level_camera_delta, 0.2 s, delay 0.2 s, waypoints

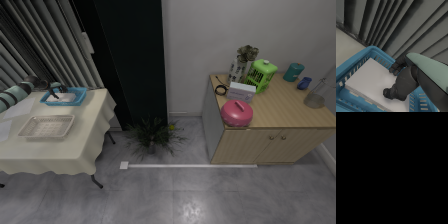R -850 734 868, 0 100 2, 6 -2 100, 47, tips 15 16 125, 23 78 126, 5 78 126, -14 78 122, -35 78 109. Base. Camera 895, -2 74 67, 100 3 0

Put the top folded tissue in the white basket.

R500510502500500499501t500500500i500500500m500500500r500500500l500500500 B500500500
